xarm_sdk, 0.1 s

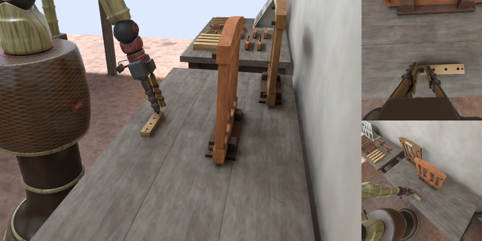R 446 136 55, 33 6 -94, 16 -99 0, 24. Base. Camera 942 -796 553, -35 81 -47, 92 39 -2
arm.set_servo_cartesian([445.9, 136.4, 55.1, -179.8, -19.6, 9.0])
arm.set_gripper_position(153)
base.move(0.0, 0.0, 0.0)

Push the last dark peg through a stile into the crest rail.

arm.set_servo_cartesian([446.0, 136.6, 55.2, -179.8, -19.6, 9.0])
arm.set_gripper_position(0)
base.move(0.2, 0.0, 0.0)
